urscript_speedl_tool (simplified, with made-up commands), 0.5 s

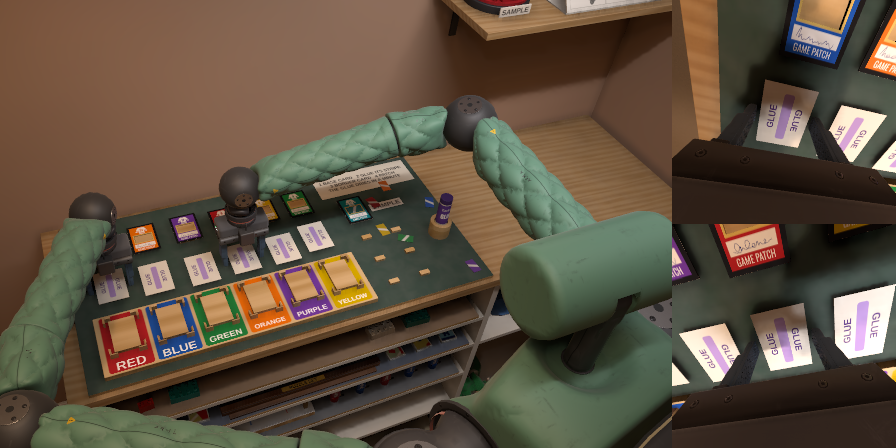R -135 1139 1057, 0 100 0, 92 0 39, 74. L -412 1140 955, 0 100 0, 92 0 39, 74. Base. Camera 1163, 5 69 72, 100 -7 0

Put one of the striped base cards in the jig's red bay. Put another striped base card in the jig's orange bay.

right: speedl(in_tool([0.000, 0.001, 0.001, 0.00, 0.00, 0.00]), a=5)
right: rq_move(114)
left: speedl(in_tool([-0.002, 0.001, 0.001, 0.00, 0.00, 0.00]), a=5)
left: rq_move(114)
set_base([0.000, 0.000, 0.000])
